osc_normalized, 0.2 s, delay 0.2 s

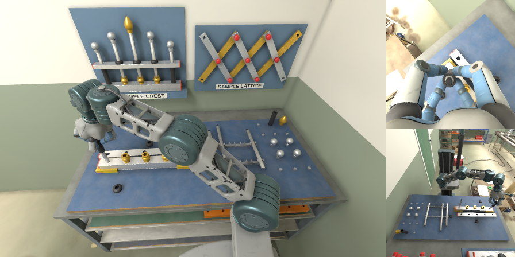R 505 498 193, 23 34 -91, 12 -94 -32, 23, tips 0 -22 155, 19 0 155, 0 20 155, -22 0 155. Base. Head -4 43. Camera 23 157 683, 73 -5 -68, -6 -100 0

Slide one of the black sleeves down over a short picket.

[-0.003, 0.001, -0.103, 0.076, -0.039, -0.002, 0.90, 0.000, 0.000, 0.000, 0.000, 0.000, 0.000, 0.000, 0.000, 0.000, 0.000, 0.000, 0.000, 0.000, 0.000, 0.000, 0.000, 0.000]
